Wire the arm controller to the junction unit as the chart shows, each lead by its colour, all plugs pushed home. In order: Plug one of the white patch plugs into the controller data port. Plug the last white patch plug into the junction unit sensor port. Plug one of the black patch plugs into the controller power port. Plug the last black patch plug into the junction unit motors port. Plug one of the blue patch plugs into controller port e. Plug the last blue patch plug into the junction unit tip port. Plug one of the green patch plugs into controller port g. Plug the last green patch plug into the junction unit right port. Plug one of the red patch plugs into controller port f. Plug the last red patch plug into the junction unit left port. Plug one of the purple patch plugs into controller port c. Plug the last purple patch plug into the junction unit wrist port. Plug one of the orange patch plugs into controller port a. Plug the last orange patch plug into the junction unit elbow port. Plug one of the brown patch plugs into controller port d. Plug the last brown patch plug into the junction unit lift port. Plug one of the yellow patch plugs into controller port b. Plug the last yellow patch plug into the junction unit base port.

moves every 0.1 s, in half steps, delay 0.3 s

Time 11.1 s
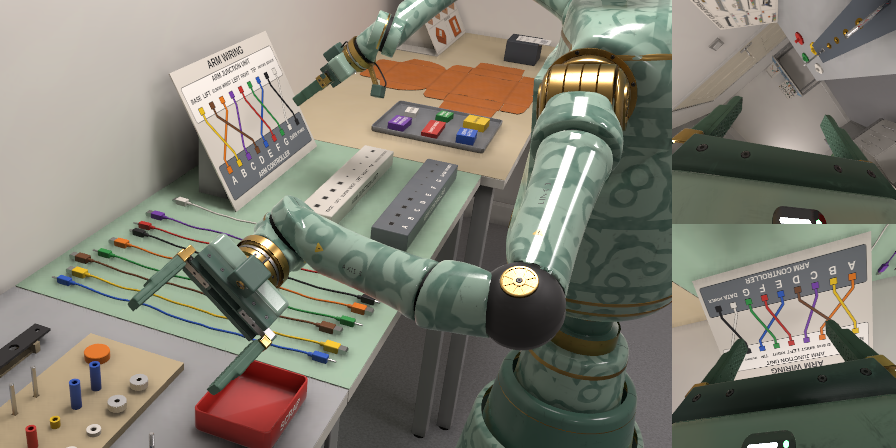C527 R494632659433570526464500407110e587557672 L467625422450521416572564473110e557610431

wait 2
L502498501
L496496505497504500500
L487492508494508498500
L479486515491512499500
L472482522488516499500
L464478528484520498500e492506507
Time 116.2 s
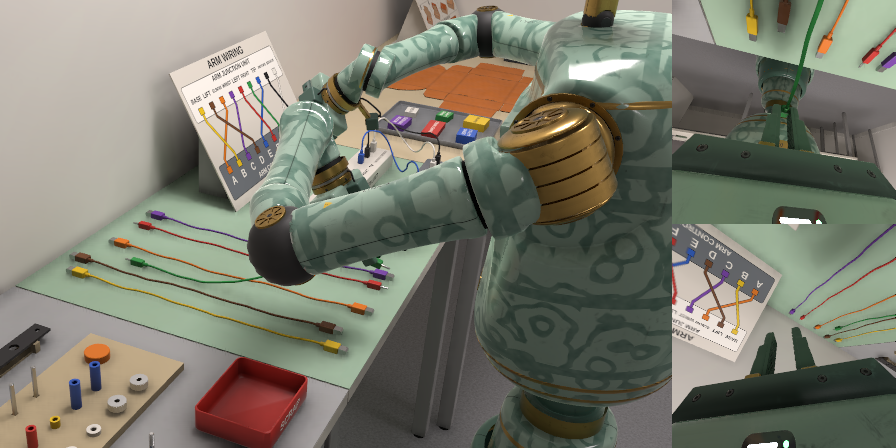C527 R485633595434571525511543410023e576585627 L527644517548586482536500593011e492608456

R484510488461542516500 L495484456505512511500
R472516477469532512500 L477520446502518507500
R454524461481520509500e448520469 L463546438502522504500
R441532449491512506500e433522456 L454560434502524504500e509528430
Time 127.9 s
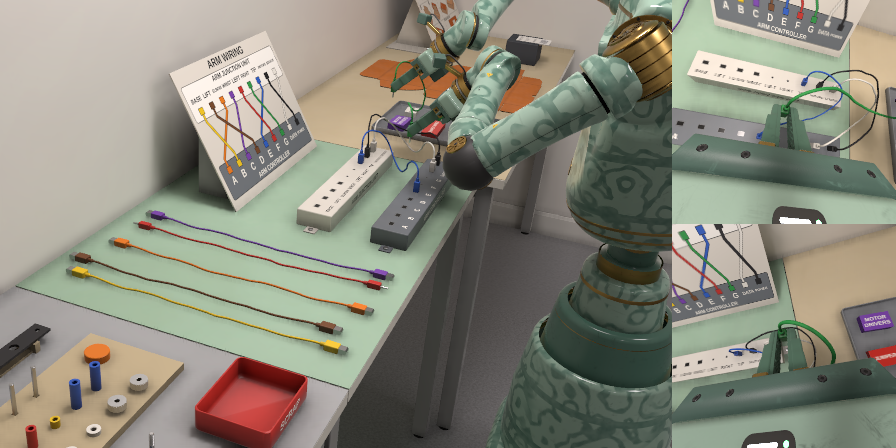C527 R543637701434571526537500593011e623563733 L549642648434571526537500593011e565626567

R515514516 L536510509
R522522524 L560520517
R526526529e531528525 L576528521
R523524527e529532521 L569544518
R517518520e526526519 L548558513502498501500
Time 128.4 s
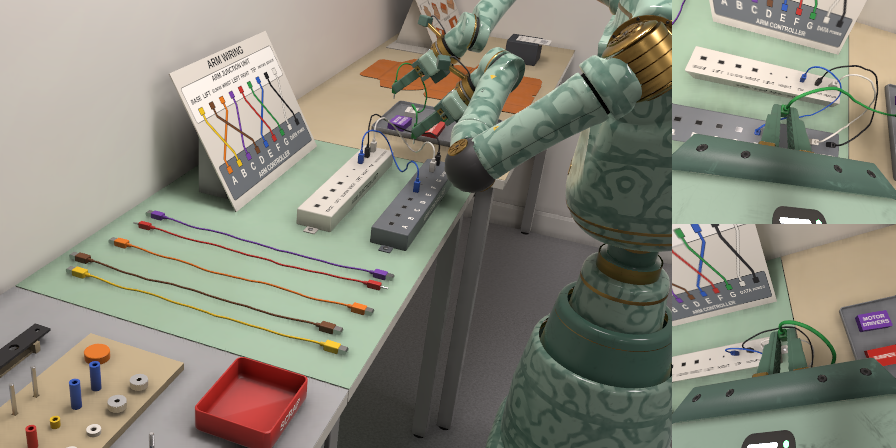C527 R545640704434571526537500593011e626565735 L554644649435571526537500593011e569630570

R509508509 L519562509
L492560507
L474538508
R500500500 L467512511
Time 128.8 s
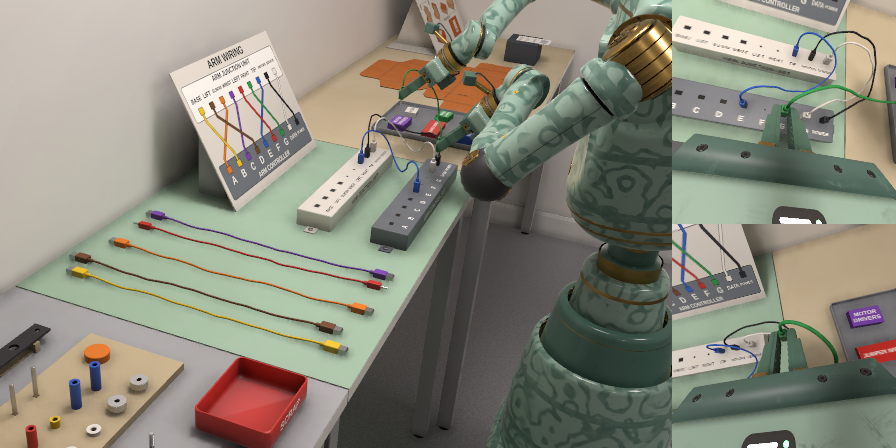C527 R549644709434571526536500593011e631570739 L566653652434570526536500593011e575635574

L473496510
L482492507
L492492504
hold
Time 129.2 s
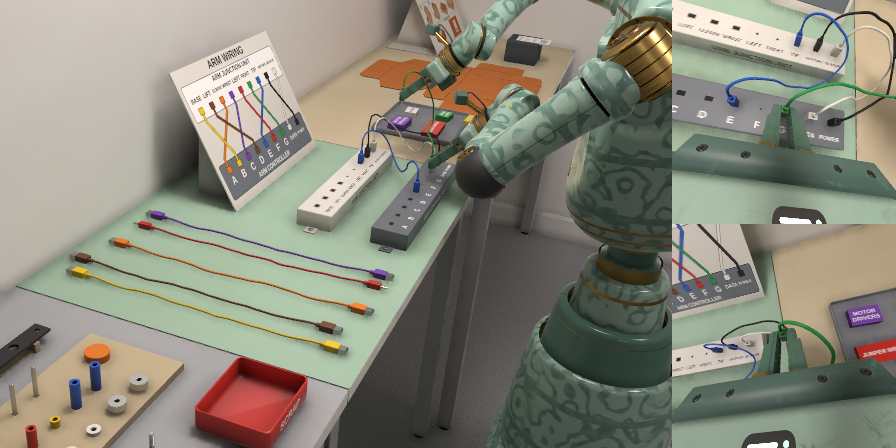C527 R549644709434571526537500593011e631571739 L562662655434570526536500593011e571632573

hold
hold
hold
L501500498
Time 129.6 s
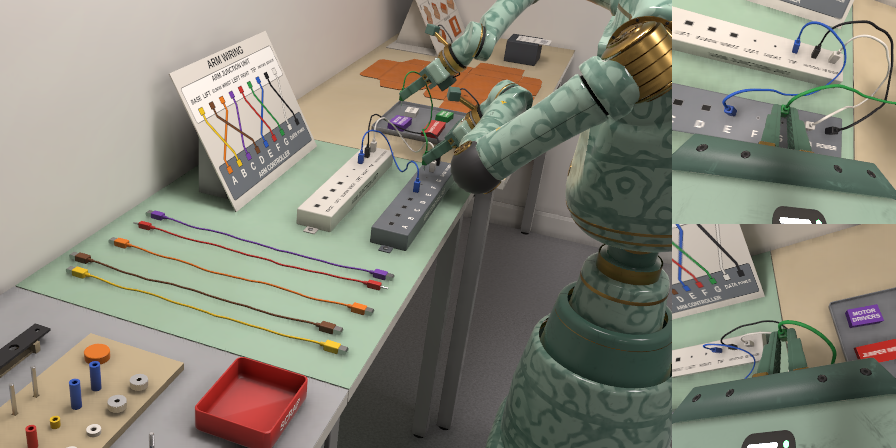C527 R549644709434571526537500593011e631571739 L559660656434570526536499593011e570630574

L503502500e499494502
L506506499
L509508501
L508510503
L506508502499502502500
L507508500
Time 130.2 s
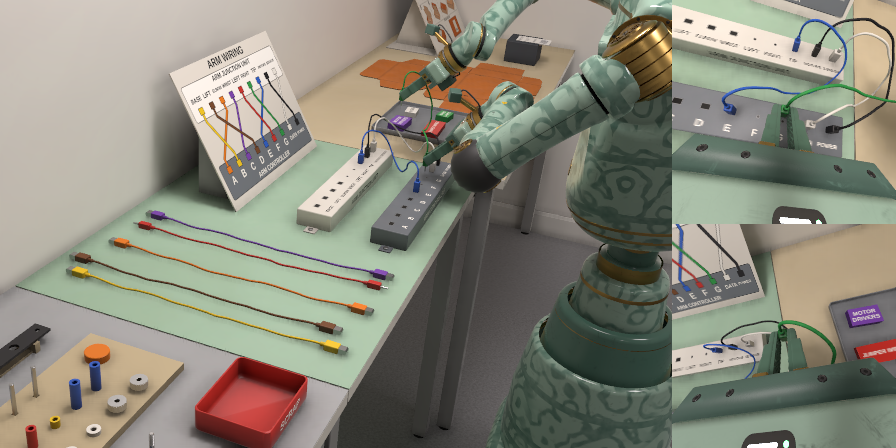C527 R549644709434571526537500593011e631571739 L560662656434570526536500593011e570630574

L506508502500500500500
L502510501
L500510500
L501510498
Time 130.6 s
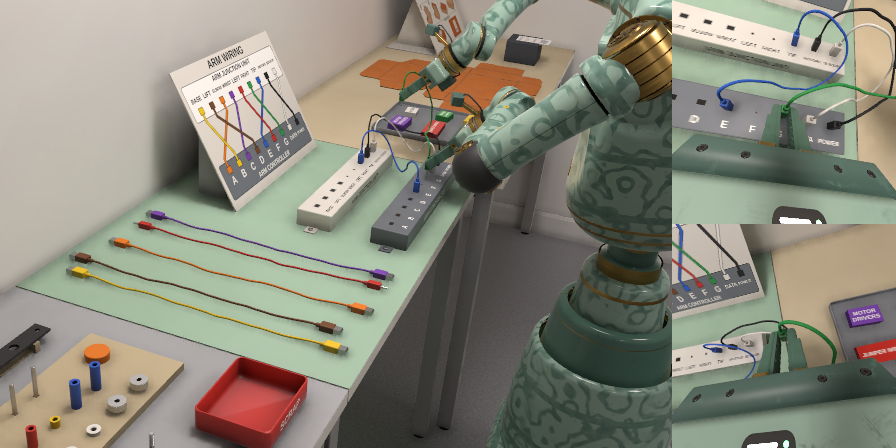C527 R549644709434571526537500593011e631570739 L562664656434570526537500593011e571631575

L501510498
L498512499
L498512499
L500512497
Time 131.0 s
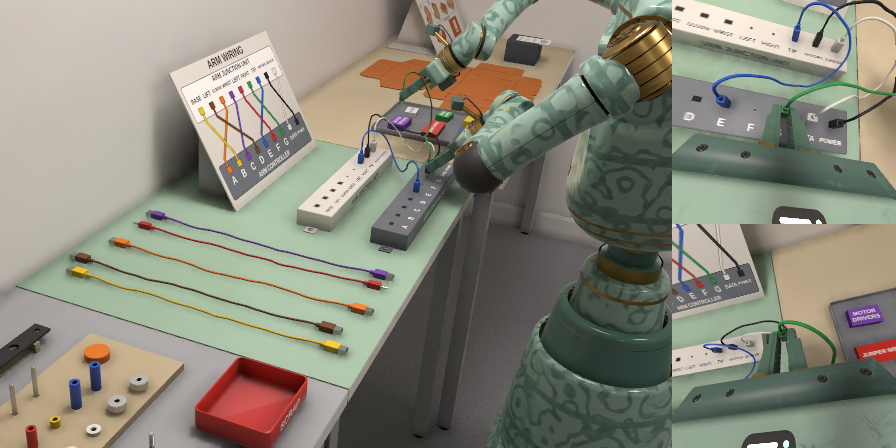C527 R549644709434571526537500593011e631570739 L562666657434570526537500593011e571631574

L500514497
L498518499
L498518499
L498518499
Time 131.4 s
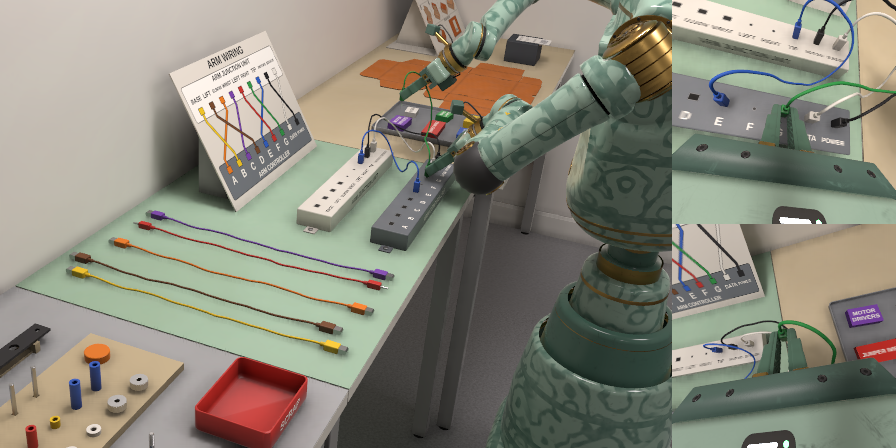C527 R549644709434571526537500593011e631570739 L562668657433570527537500593011e571631574

L499500502500500500500
L500500500498500499500
hold
hold
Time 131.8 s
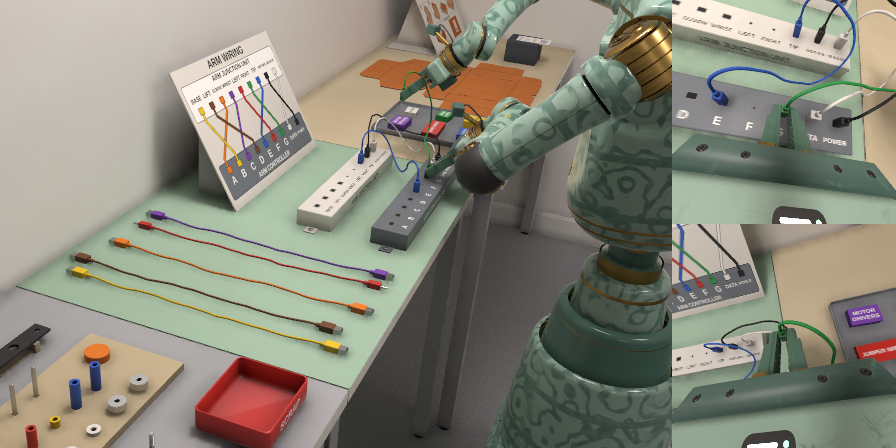C527 R549645709434571526537500593011e631571739 L562668657433569527537500593011e571631574

hold
hold
L500500500500500497514
L500500500500500497512
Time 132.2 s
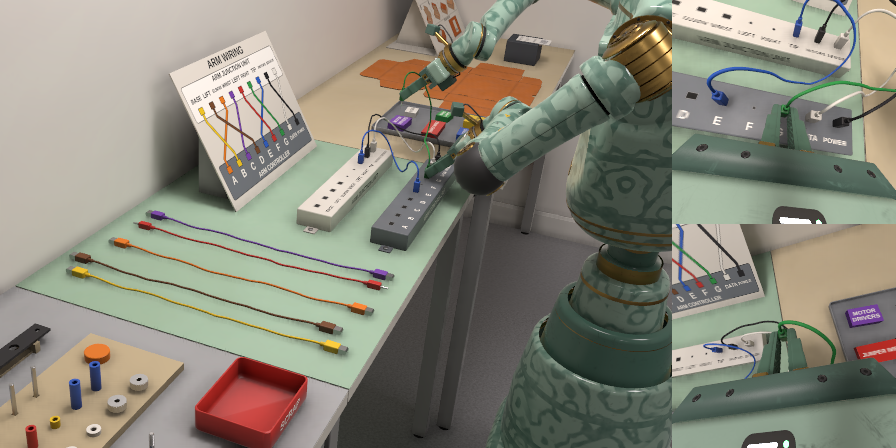C527 R549644709434571526537500593011e631570739 L562668657433569526537500593011e572631574

hold
L501498498
L501496498
L508488496
L515476493498500499500
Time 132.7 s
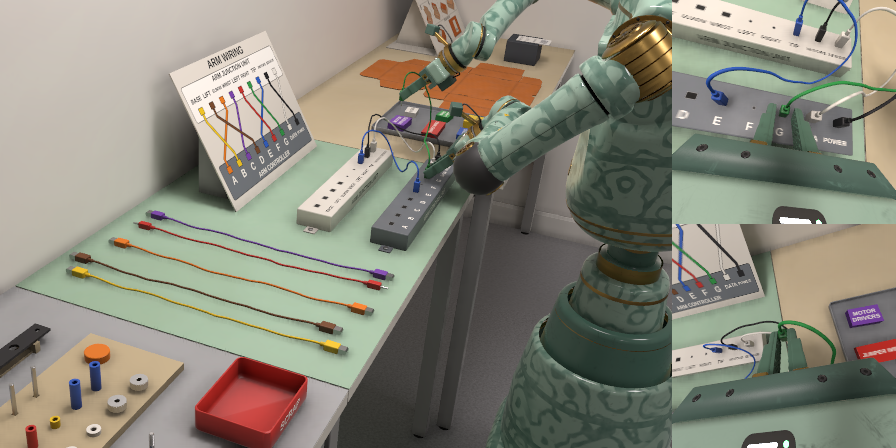C527 R549644709434571526537500593011e631570739 L562669657434570526537500593023e571631574

L518460489496500495500
L519444481495500486500
L512434469491500476500
L504430461485498467500
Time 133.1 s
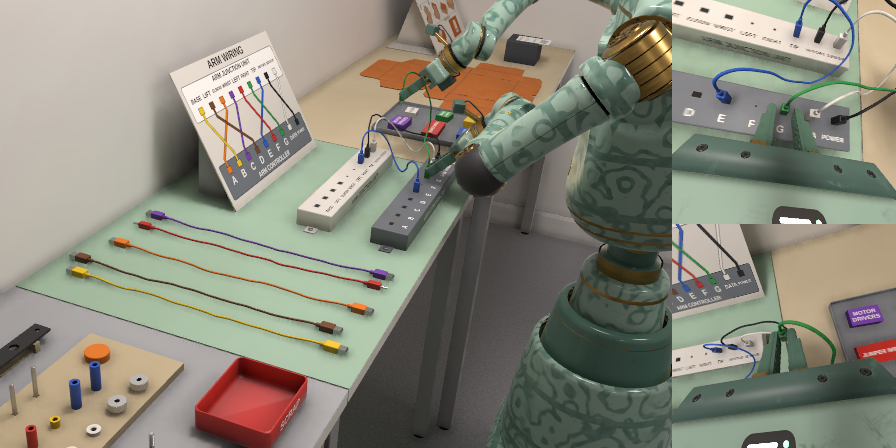C527 R549644709434571526537500593011e631570739 L564665655435571525537500593023e573632574

R500500497 L492436450484500464500e502500501
R499500494 L483448438488500466500e432444470
R490498480 L475462422488500469500e400410437
R481496461 L468476405487498471500e416410411
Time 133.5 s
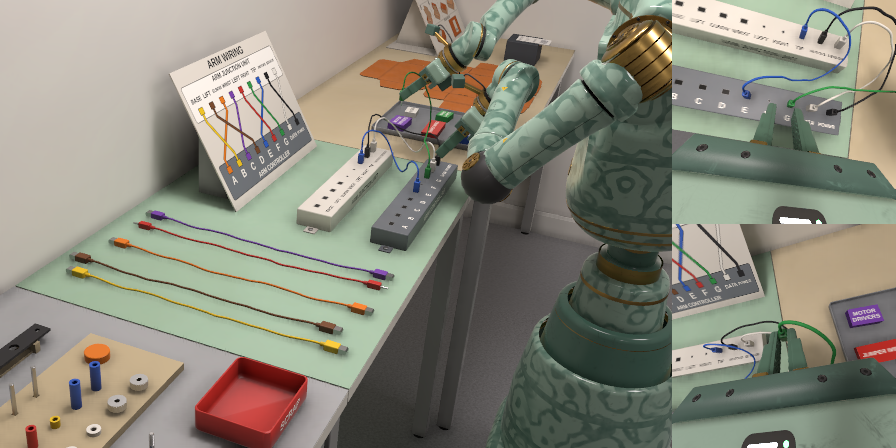C527 R549644709434571526537500593011e631571739 L566650648451585519536500593023e575635573

R471494442 L467484399487498473500e443422399
R462494423 L466486398489500475500e460426392
R456494411 L466488398490500473500e481438394
R453494406 L467486399490498473500e499456403
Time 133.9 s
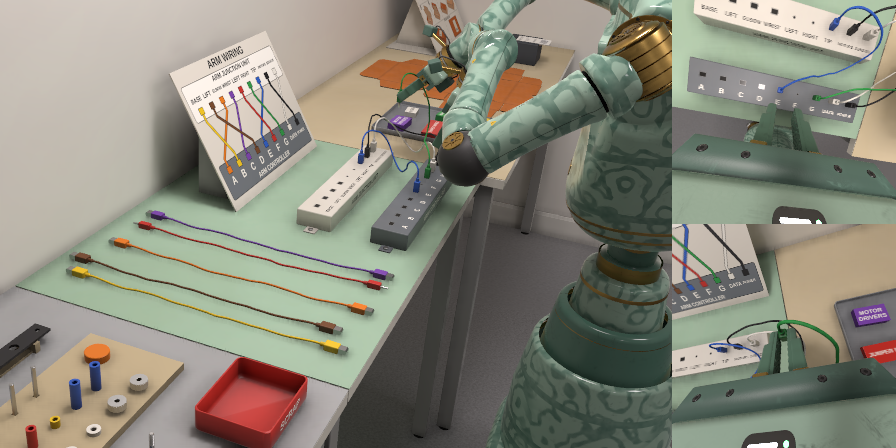C527 R547644704434571526536500593011e627571737 L561644633469594512537500593023e561621561

R454494404 L468486405491498476500
R455494405 L471488414491500479500
R455498413 L478492435492500484500
R456510421 L485494457495500489500
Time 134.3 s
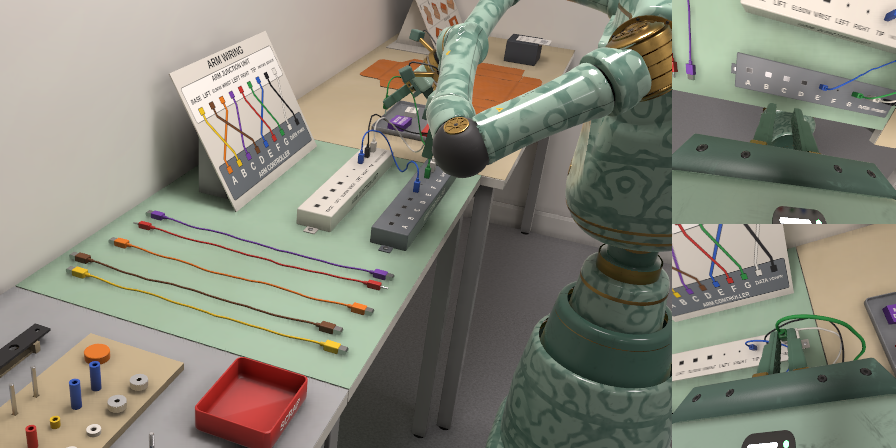C527 R536643683434571526537500593011e608571719 L552641608490599504536500593023e557607534

R461530442 L492496477498500493500
R470550466 L499498492
R478562486
R486566499500498503500
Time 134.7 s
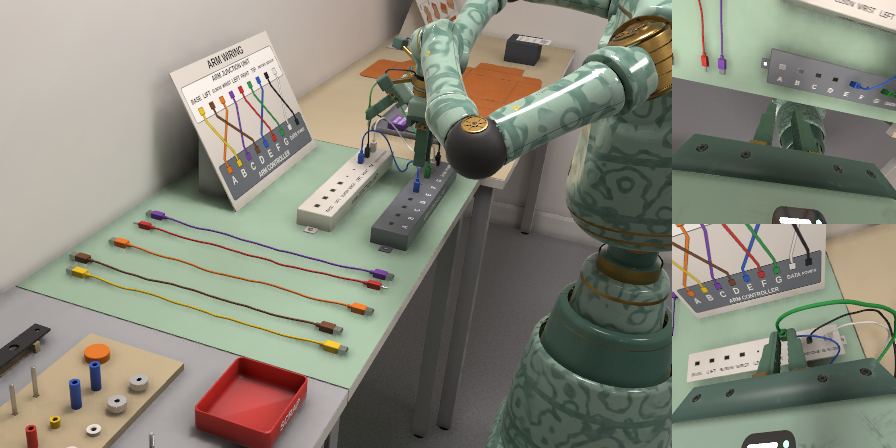C527 R527644666435571526537500593011e599574706 L548639596500600500537500593023e559603526

R494554505
R499534504
R502516504
R502506501
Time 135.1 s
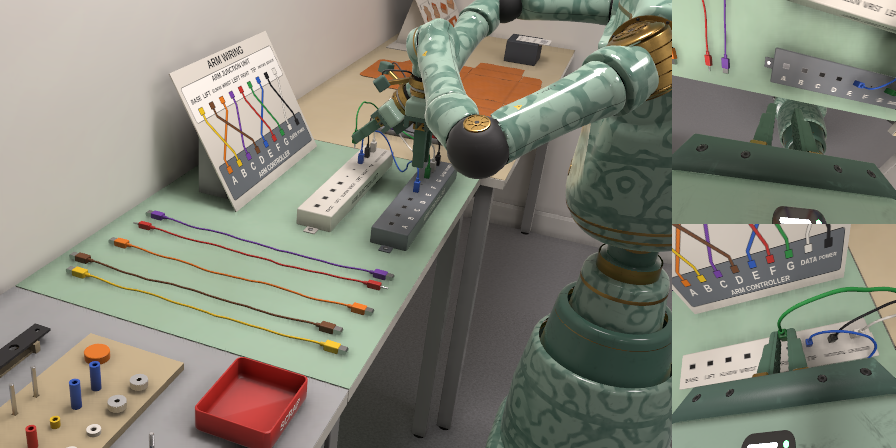C527 R521657661434571526537500593011e596584698 L548639595502600500537500593023e559603526

hold
R502500501
hold
hold
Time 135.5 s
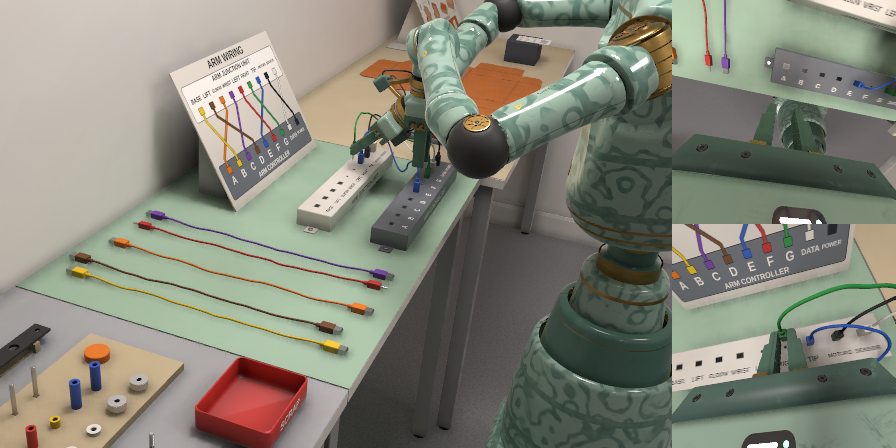C527 R521662661434570526536500593011e597588697 L548639595502600500537500593023e559603526

hold
hold
R500498500 L502500501
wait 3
R501500498
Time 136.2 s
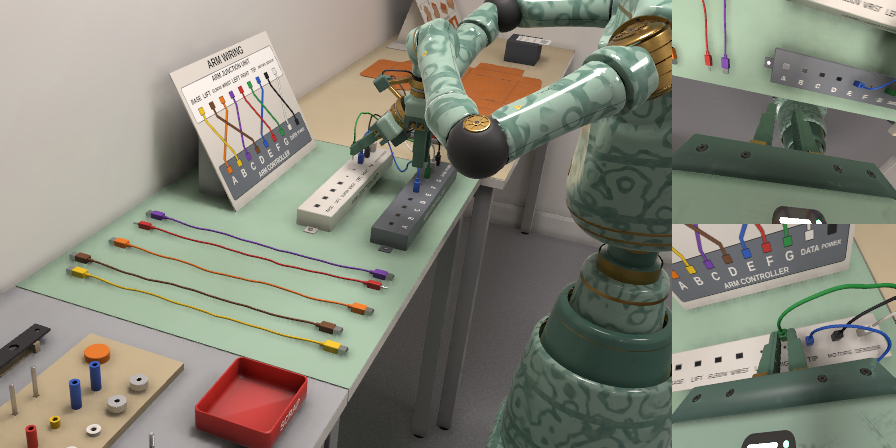C527 R521662662434570526536500593011e597588697 L548639595502600500537500593023e559603526

R504504495
R505508494
R505508494
R505508494
R505508494
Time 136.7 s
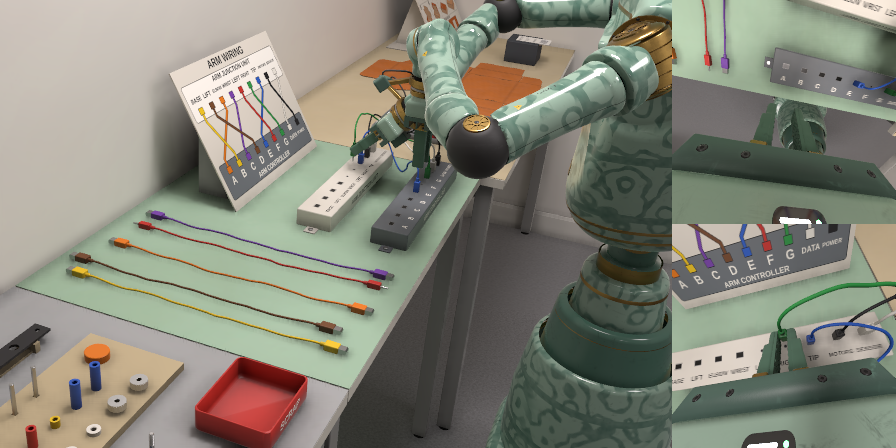C527 R521663661434570526536500593011e597588697 L548639595502600500537500593023e559603526

R505508494
R502508497e498500493
R501508498
R500510500
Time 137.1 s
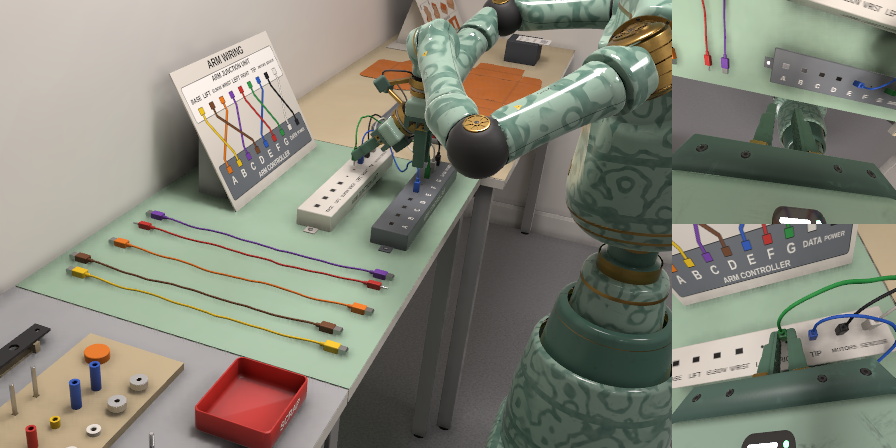C527 R522665659434570526536500593011e596590696 L548639595502600500537500593023e559603526

R502512501
R502510501
R500510500
R500512500
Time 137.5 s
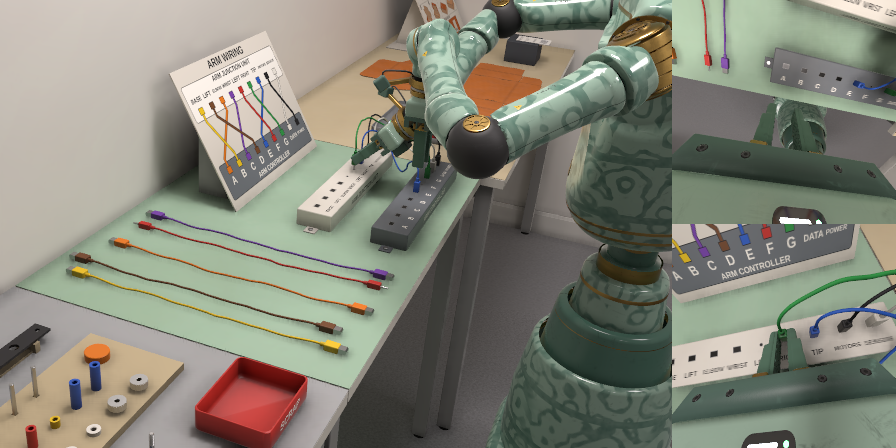C527 R522667659433570526536500593011e596591695 L548639595501600500537500593023e559603526

R500514500
R500516500498500499500
R500518500
R500516500
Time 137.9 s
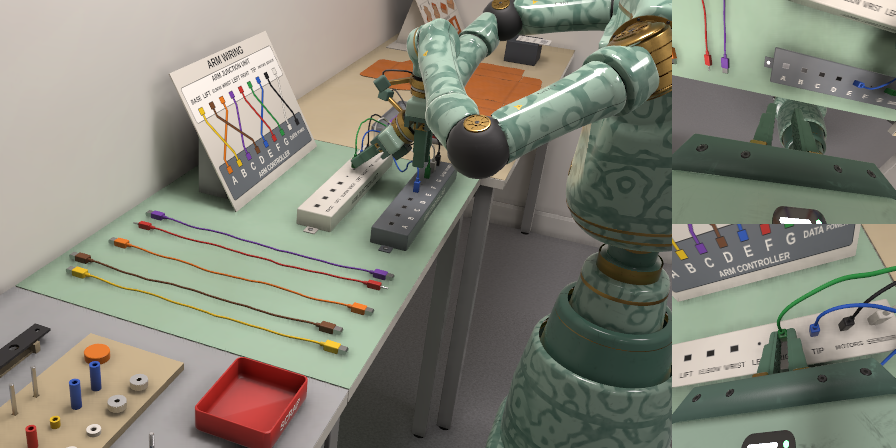C527 R522669659433570526536500593011e596592694 L548639595501600500537500593023e559603526

R500500500500500500500
hold
hold
hold
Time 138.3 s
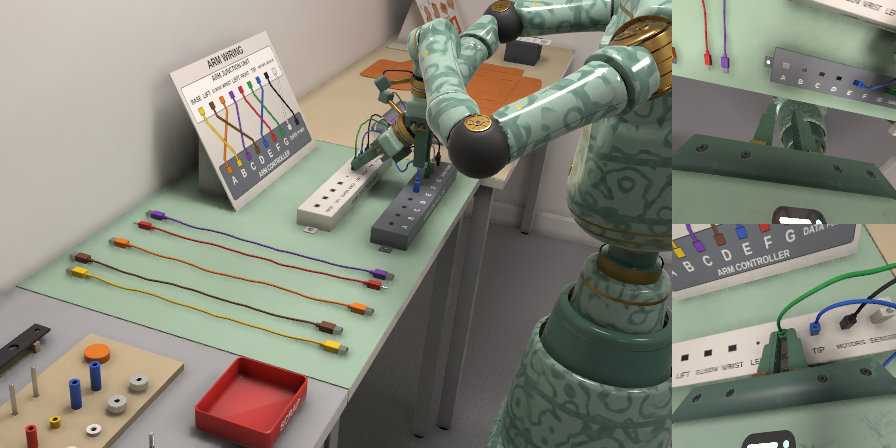C527 R522670659433569526536500593011e596593694 L548639595501600500537500593023e559603526

hold
hold
R500500500498500499514
R500500500500500497512
hold
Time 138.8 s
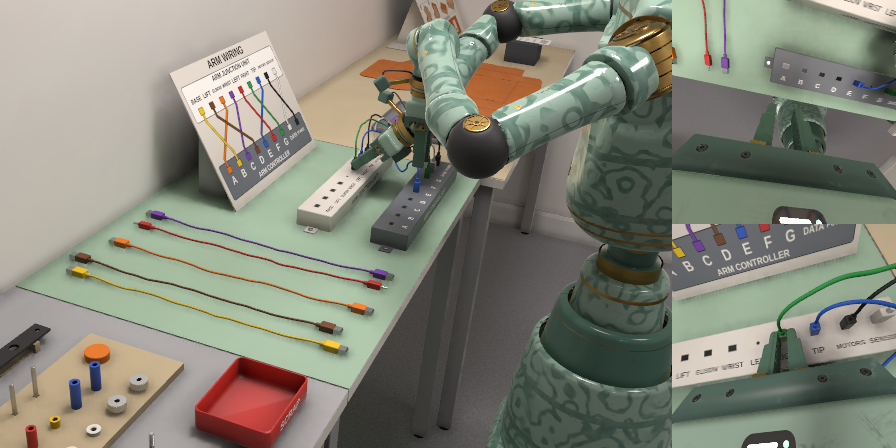C527 R522670659433570526536500593011e596593694 L548639595501600500537500593023e559603526

hold
hold
R503496500
R504492498
R511482495
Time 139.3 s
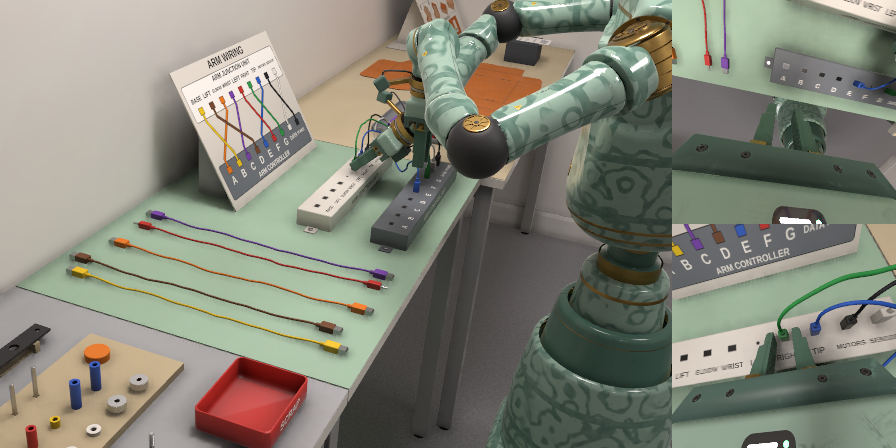C527 R522670659434571526536500593023e596593694 L548639595502600500537500593023e559603526

R520468497
R524450501
R526434509
R526422526 L503500502
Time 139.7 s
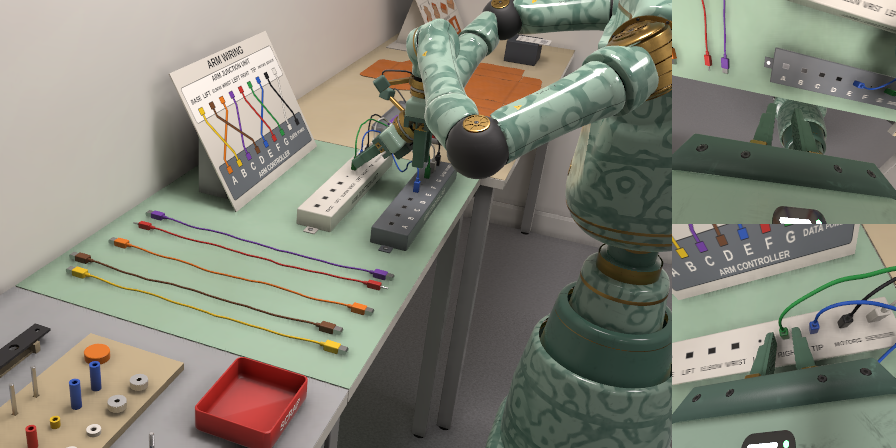C527 R524667659434571526536500593023e596591695 L548639595502600500537500593023e559603526

R526418542500500497500 L509502509500500497500
R533428559 L523504522498500493500
R542440575e546444576 L539506538495500489500
R550452591e560452584 L555510557493500485500
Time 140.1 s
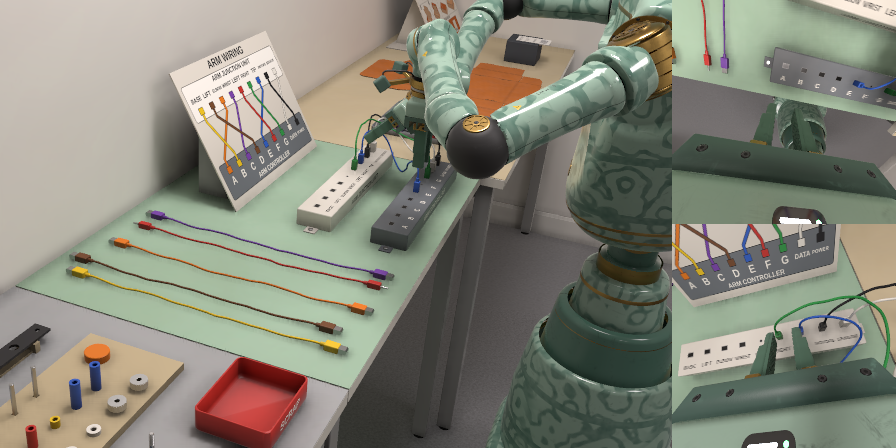C527 R529652663434571526536500593023e598582703 L548640596502600500537500593023e559603526

R557462599e573464586 L568514570493500482500
R559466603e585472584 L573514576493500480500
R557468599e589478575 L573514576491500479500
R547474581e581484559 L571514572493500480500
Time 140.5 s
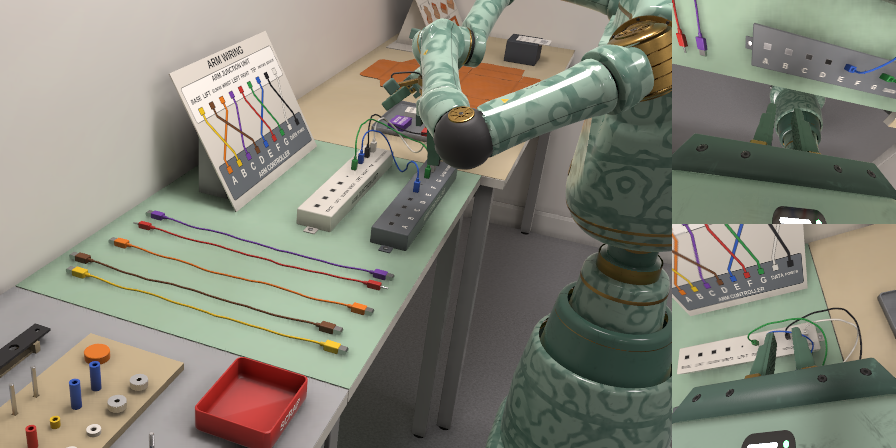C527 R541639683434571525536500593023e612568724 L560642608513599495537500593023e554604539

R537482562 L564512564493500482500
R523488537 L546508546497498488500
R510494517 L530504530499498492500
L514502515499500494500
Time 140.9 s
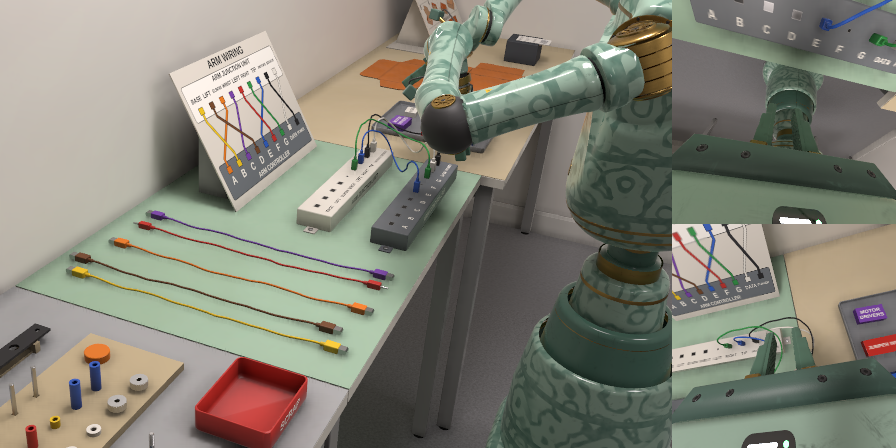C527 R550633699434571525536500593023e627565736 L574645622526596489537501593023e552605555

R502500501 L504500505
hold
hold
hold
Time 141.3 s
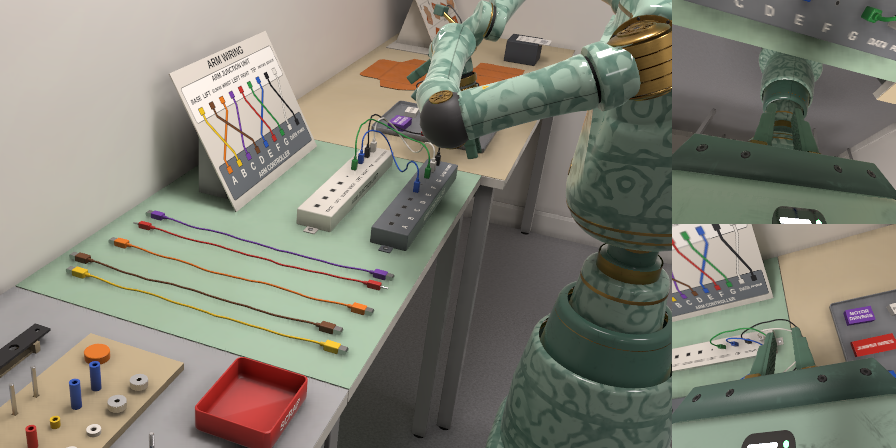C527 R552632703435571525536500593023e632565739 L579646628532594487536501593023e553607564

R500498500
B500503500
B502510500
B503519500
L498500496 B505529500
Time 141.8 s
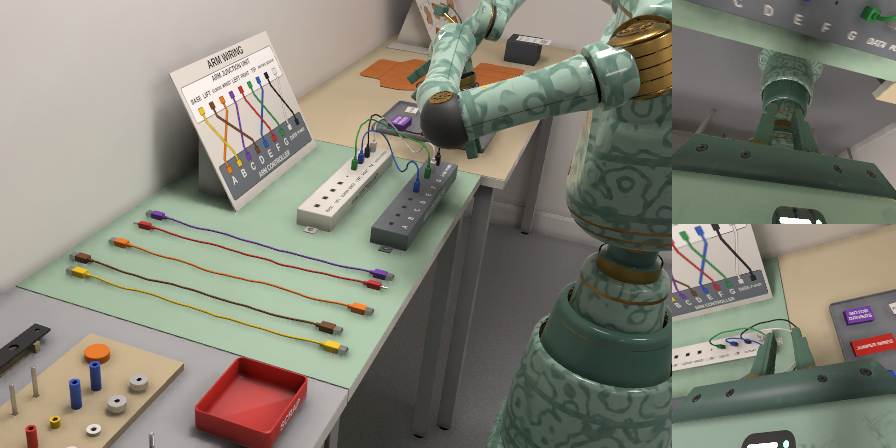C527 R552632703435571525536500593023e632564739 L579646628532594487536501593023e553607563

B506538500
B507545500
B509552500
B510557500
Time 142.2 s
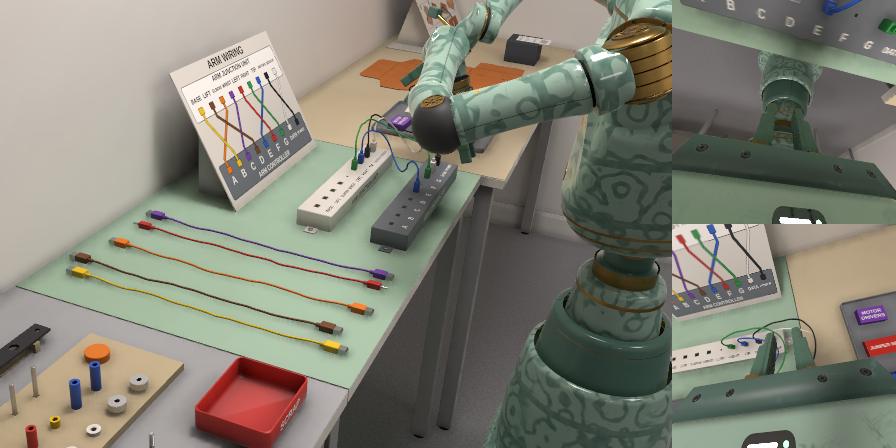C527 R545632692435571525536500593023e626565728 L573646617532594487536501593023e546607553

B510561500
B510565500
B511567500
B511565501
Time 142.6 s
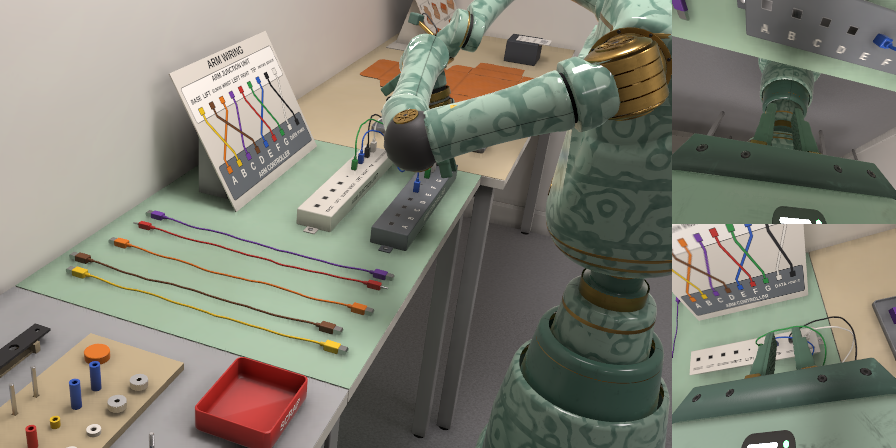C527 R532632671435571525536500593023e613565706 L560646596532594487536501593023e533607531

B510564500
B510561500
B509556500
B508550500
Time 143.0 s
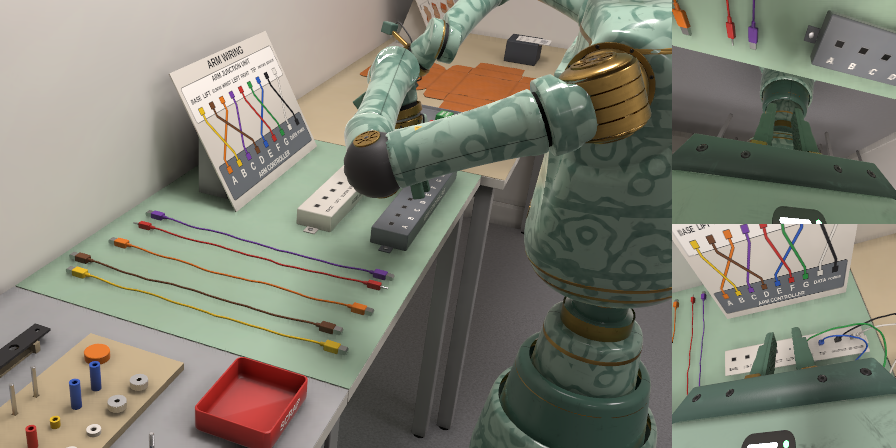C527 R518632648435571525536500593023e601564687 L546646573532594487536500593023e522607512

B507543500
B506535500
B505526500
B503517500
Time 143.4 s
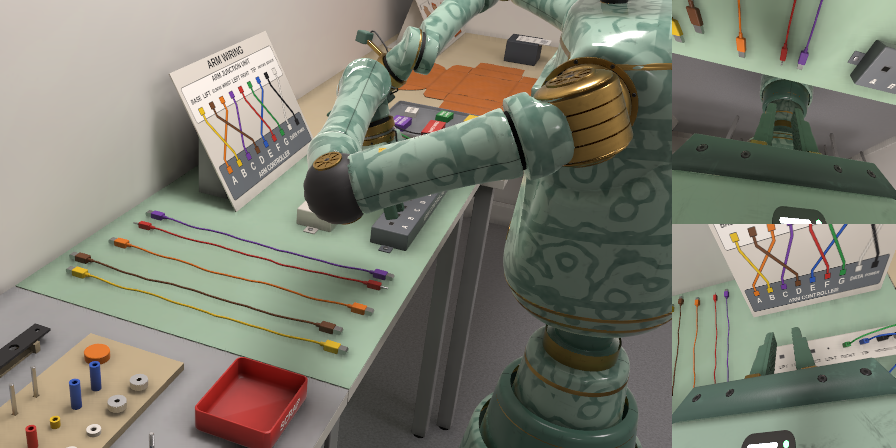C527 R505632625435571526536499593023e585564661 L532646550532594487536500593023e506607486

B501508500
hold
hold
hold
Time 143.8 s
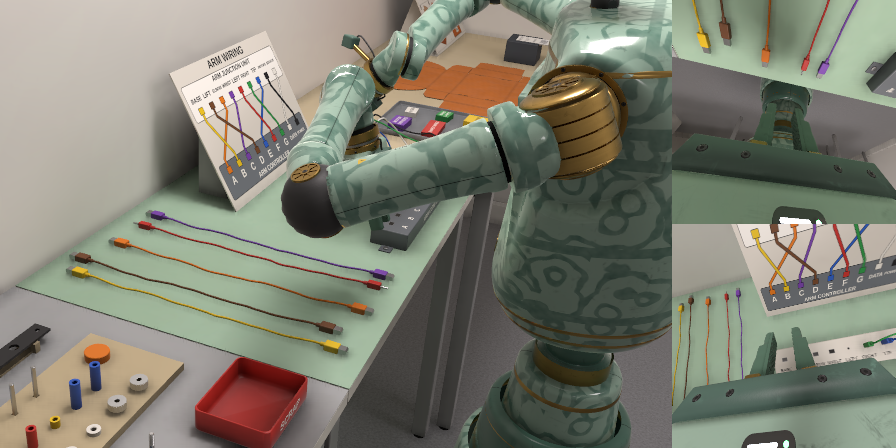C527 R501632618435572526536499593023e581564655 L528646543532594487536500593023e502607479

hold
hold
hold
R499498504485516507500 L502510504499500494500
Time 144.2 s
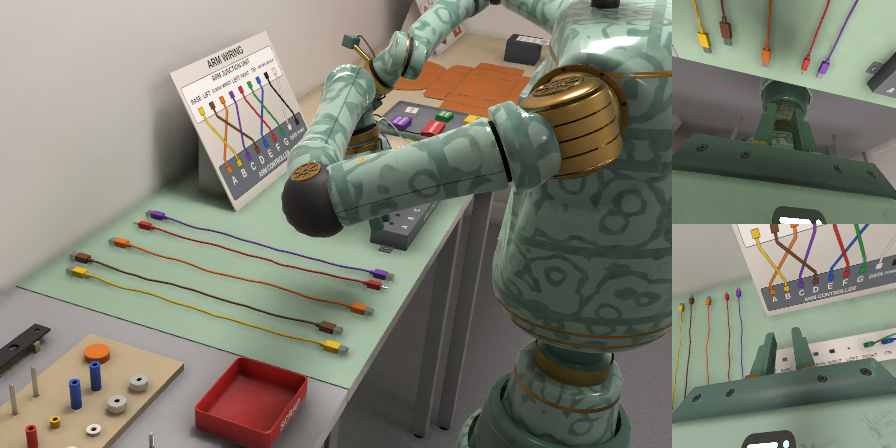C527 R501632618435571525536500593023e581564654 L528646543532594487536500593023e502607479

R499498509468534514500 L503524510495500486500
R498500513454550519500 L501544518491500476500
R497500518441562523500 L503562527488500469500
R496500519437568526500 L503570530487500463500
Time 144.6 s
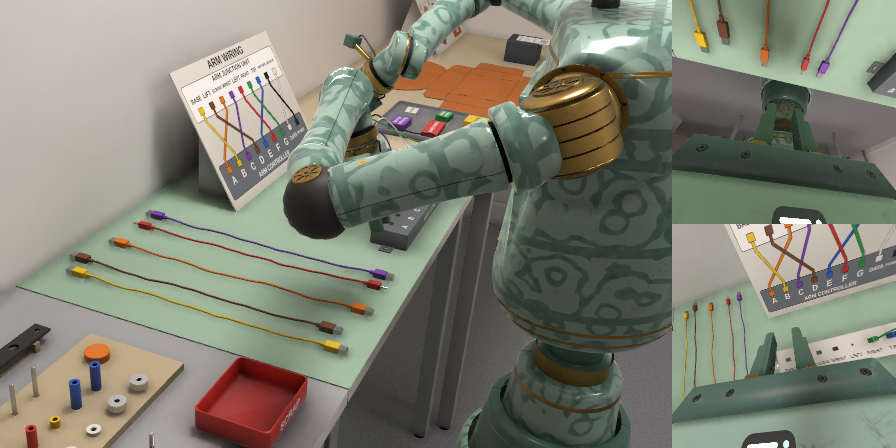C527 R501632619435571525544508589023e582565655 L528648544535593486536500593023e502608479

R497498518437568526500 L504570528487498463500
R495498516437568526500 L503556522490498473500
R495498516439566525500e511518505 L502536514495500484500
R498498516446558523500e509510504 L502516507499500492500
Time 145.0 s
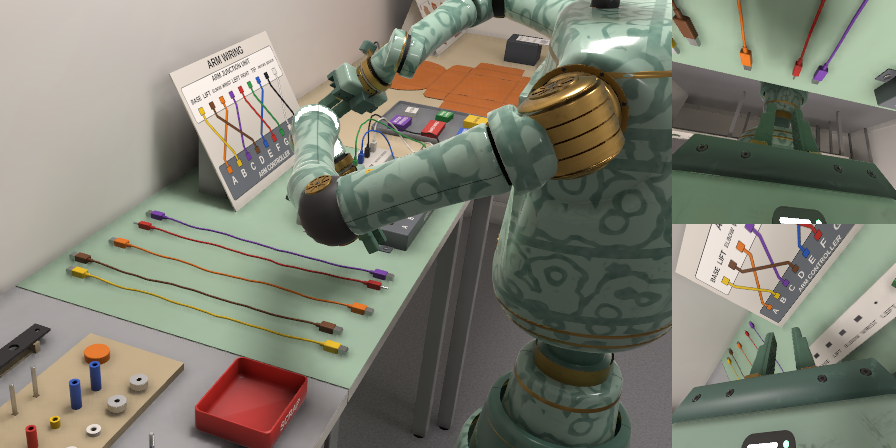C527 R500632623435571525573550546023e585571657 L529662550557579478536500593023e507615488

R499498512457546518500e509512504 L502504501
R499498504476526509500 L500500500
hold
L500500500
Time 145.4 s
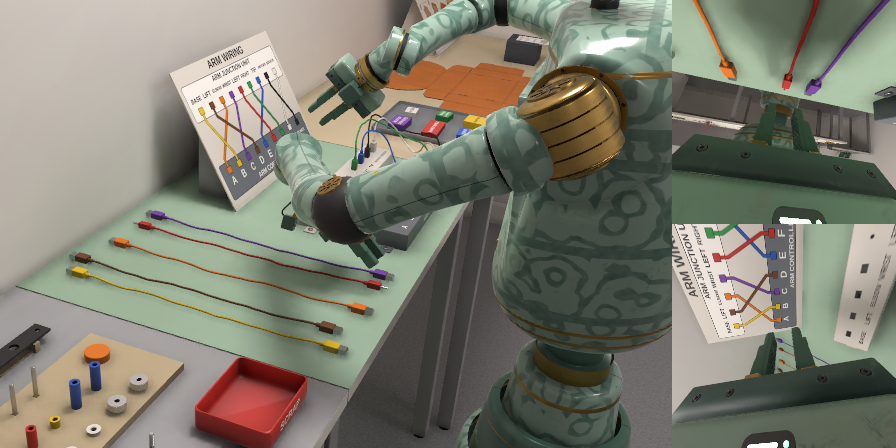C527 R499632627434571526568571479023e588576659 L529668552566570475536500593023e512618497

hold
L500502500
L501510498
L502520497
L501532496498498499500
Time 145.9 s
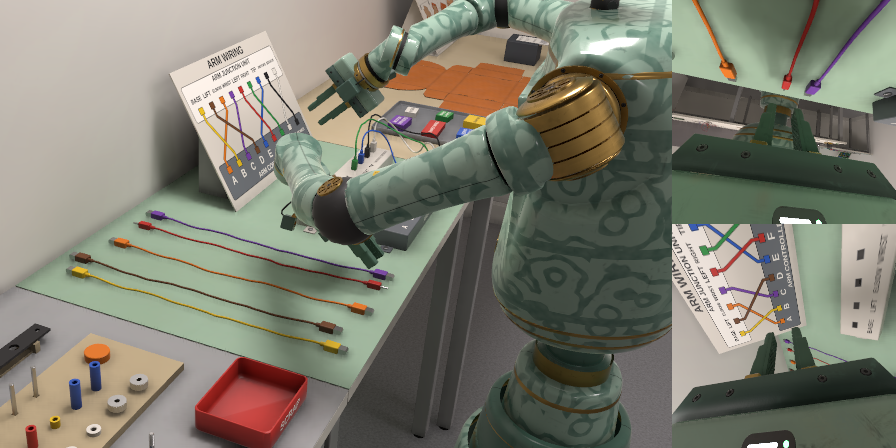C527 R499632627434571526566571474023e589577659 L529669553566571475536500593023e512618497

L501542496
L502538497
L501526498500500503500
L500514500
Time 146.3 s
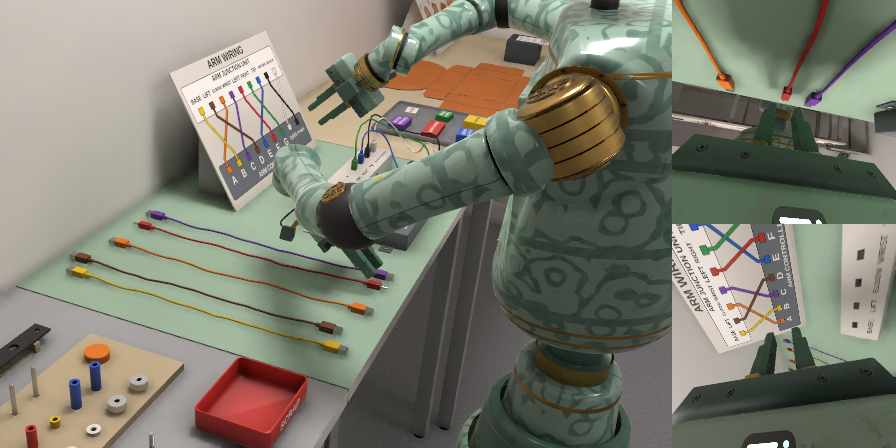C527 R499632627434571526566571475023e589577659 L529674552567570475535500594023e513621497

L500506500
hold
R500500500 L500502500500500500477
hold
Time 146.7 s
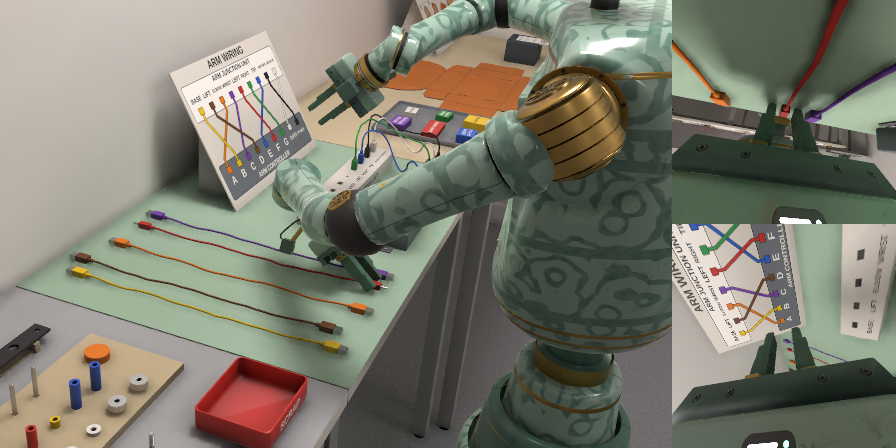C527 R499632627434571526566571475023e588577659 L529680552566571475535500594023e516623499

hold
hold
hold
hold
R500500500493506502500 L502490501
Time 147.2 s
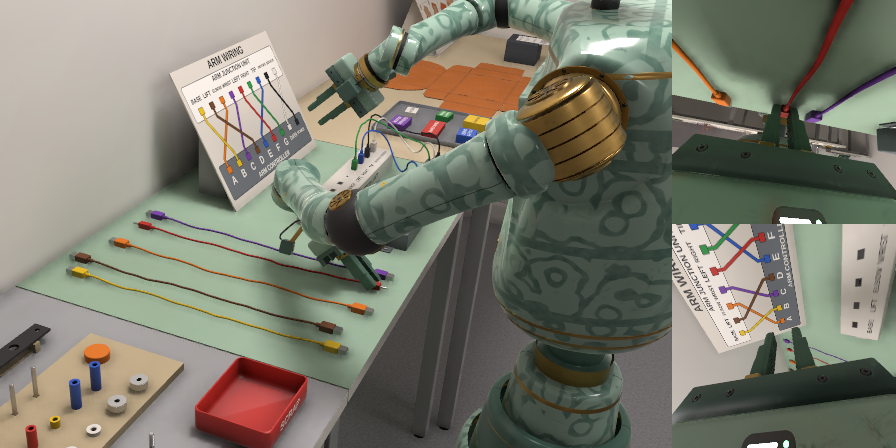C527 R499632627434571526566571475023e588577659 L529680552566570474535501594011e516623499

R500500500486514505500 L502474501
R498500499479524509500 L504450498502500504500
R497500498468534514500 L510430493502500507500e476478468
R497502498461542516500 L520416490505500511500
R496502499457548518500 L528410486507500515500
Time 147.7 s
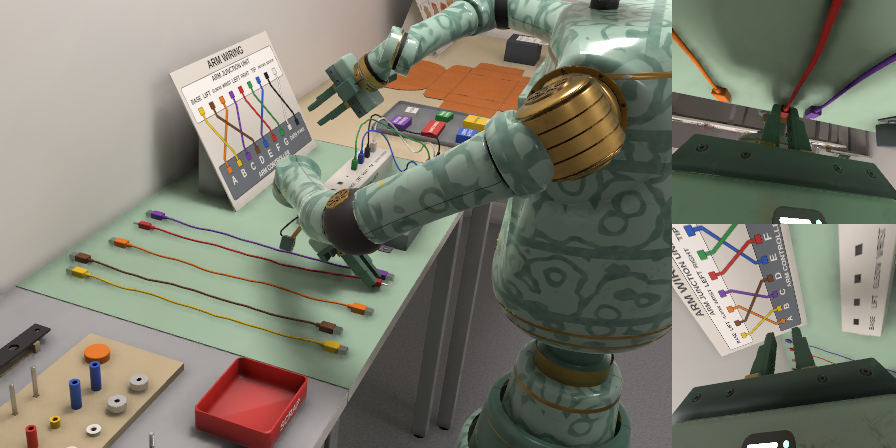C527 R498632627434571525562570464023e588578659 L529676552566571475535501594011e513621496

R497504498454548519500 L531408481507502518500
R495504496454548519500 L534406478506502519500
R495502496454550519500 L535404479507502520500
R495502496454548519500 L533410479507502520500
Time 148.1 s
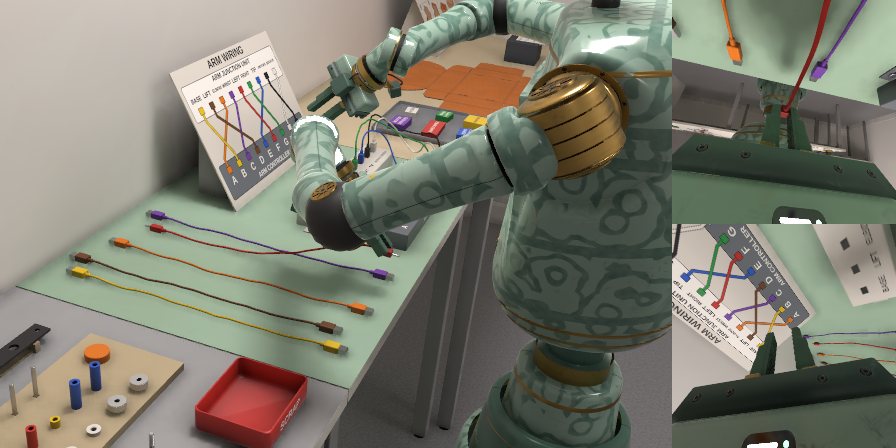C527 R497633627434571526539562432023e588580658 L533660550559578479535500594011e508616489

R495504496454548519500 L524424473506504519500
R494504495457546518500e495514496 L515448466507508515500e485462484
R484508488461540516500e483514490 L495484456506512512500e492490467
R471516476469532512500 L476520445504518508500e499510450
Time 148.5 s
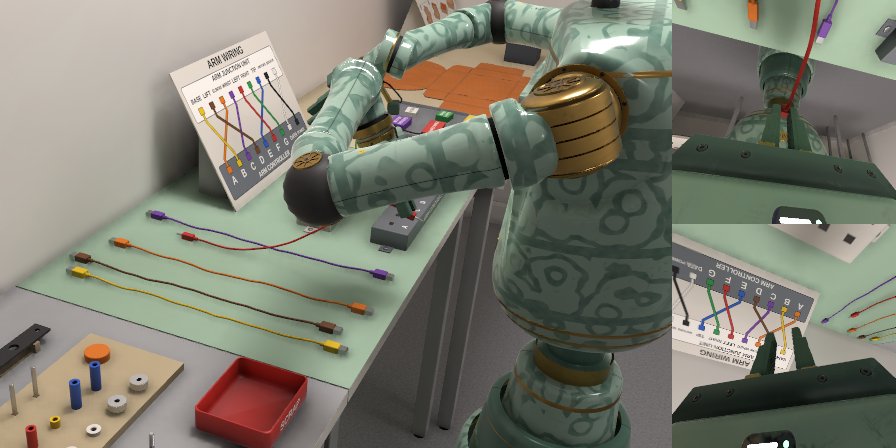C527 R496634626434571526501535406023e588585658 L540639546544588484536499593011e501603484

R455526460481522509500 L462546437502522504500e509528437
R442532447491512506500 L454562434500524503500e516538430
R432536440 L451568432500524503500e518532429
R428540435500500500500 L451568432502526504500e519524430
